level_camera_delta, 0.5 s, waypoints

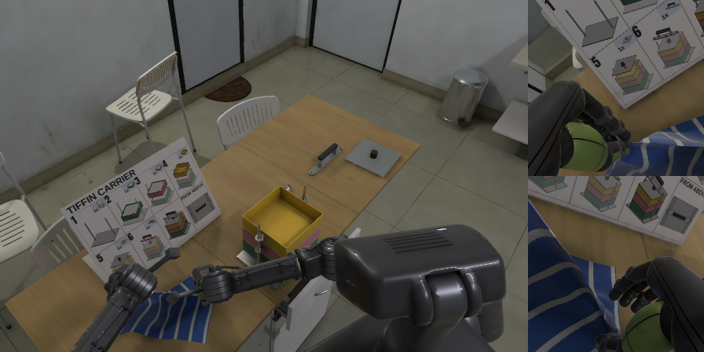R -158 1011 568, -6 100 -2, -35 0 94, 41, tips 15 20 124, 21 76 125, 4 77 125, -13 76 122, -27 78 109. L -304 911 516, 5 100 4, 74 -1 -67, 0, tips 15 -40 125, 22 -53 126, 4 -51 125, -12 -47 121, -28 -49 109. Base. Camera 1058, 1 69 72, 100 -1 0

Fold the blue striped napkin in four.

R498531499500506501501t500498500i500499500m500498500r500500500l500500500 L500500500t502483494i498511496m500504498r500500500l500499500 B500500500
